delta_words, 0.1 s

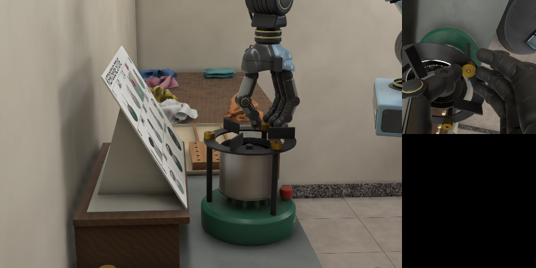R 149 333 1248, 0 100 0, 95 0 31, 19, tips 0 -22 176, 30 19 177, 0 20 178, -30 19 177. Base. Camera 1369, 0 29 96, 100 0 0

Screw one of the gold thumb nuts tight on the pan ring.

R right 1 near 1 cw 16 close 17t500507497i500497499m500495499r500497499 B500500500
